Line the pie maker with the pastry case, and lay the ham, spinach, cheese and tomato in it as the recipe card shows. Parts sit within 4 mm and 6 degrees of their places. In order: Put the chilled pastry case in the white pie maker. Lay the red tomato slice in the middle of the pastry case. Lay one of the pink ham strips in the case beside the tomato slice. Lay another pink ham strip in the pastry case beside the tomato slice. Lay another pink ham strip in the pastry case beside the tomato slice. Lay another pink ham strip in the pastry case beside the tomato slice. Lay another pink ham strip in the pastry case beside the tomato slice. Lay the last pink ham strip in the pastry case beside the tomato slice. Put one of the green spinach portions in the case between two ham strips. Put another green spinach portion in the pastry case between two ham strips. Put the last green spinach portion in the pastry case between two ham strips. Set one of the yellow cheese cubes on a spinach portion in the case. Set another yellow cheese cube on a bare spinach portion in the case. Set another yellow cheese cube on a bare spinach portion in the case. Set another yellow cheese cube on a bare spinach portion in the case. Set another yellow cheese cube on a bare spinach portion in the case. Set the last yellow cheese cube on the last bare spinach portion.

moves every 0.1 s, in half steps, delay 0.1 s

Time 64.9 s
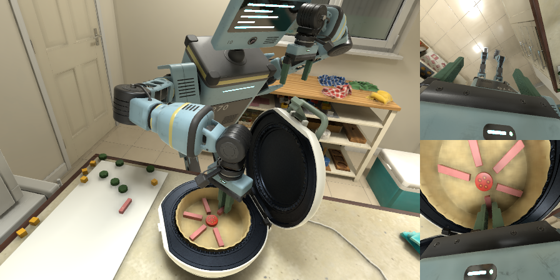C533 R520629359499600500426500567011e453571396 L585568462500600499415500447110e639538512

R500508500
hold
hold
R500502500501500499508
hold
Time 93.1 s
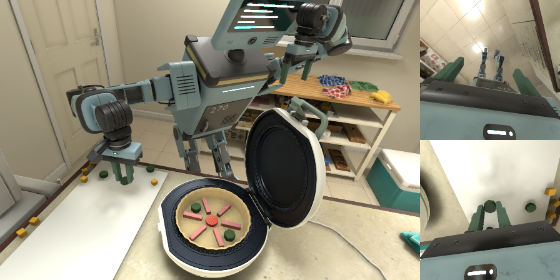C533 R447626380499600500401499516027e399591437 L585568463500600499415500447110e639538512

R581470443501476507500
R583476441500476506500
R584484440499476504500e571466427
R586490438497474506500e577472433
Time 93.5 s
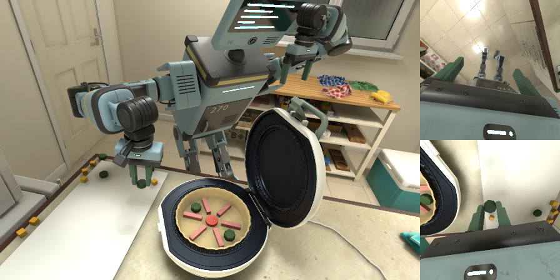C533 R464619368494600500400494499027e412581419 L585568462500600499415500447110e639538512

R586496438499474507500e583474438
R584494440497476506500e584476445
R583498444499478504500e589470452
R577498447499480504500e583470464
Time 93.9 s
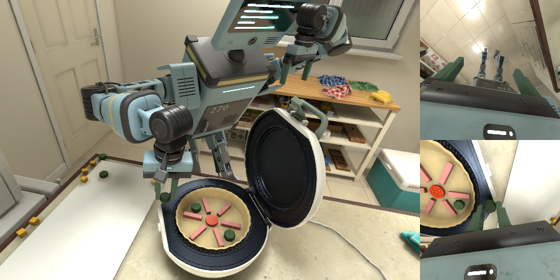C533 R482617355490599498403490480027e430576405 L585568462500600499415500447110e639538512

R560500456497488503500e572476472
R544500467e551490483
R522500483
hold
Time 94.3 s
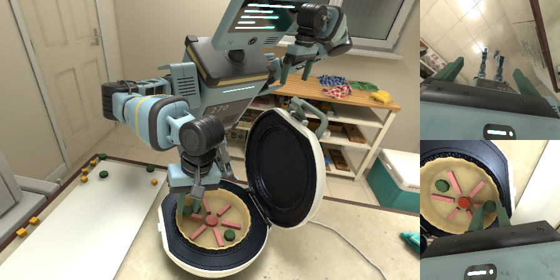C533 R496617345488599497405488471027e446571399 L585569462500600499415500447110e639538512

R497500500
hold
hold
hold
